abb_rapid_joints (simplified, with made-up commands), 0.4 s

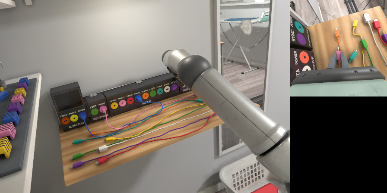R joints -1 53 -46 62 6 76 89, 593 -327 31, -26 -43 -87, -86 52 0, 14. Torso joints 460. Base. Camera -17 473 482, 72 -57 -40, -66 -73 -15
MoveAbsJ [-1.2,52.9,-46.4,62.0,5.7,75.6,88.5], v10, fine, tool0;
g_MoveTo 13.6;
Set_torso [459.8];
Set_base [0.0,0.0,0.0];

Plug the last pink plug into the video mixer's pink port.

MoveAbsJ [-5.7,46.4,-45.7,65.9,2.0,72.5,80.2], v150, fine, tool0;
g_MoveTo 0.0;
